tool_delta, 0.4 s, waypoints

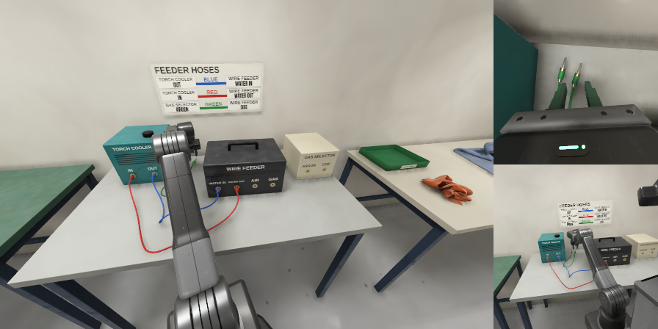R -341 521 898, -14 90 41, 95 0 32, 34. Base. Camera 600, 0 55 83, 100 0 0

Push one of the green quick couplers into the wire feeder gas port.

R501501504500500500500 B500500500
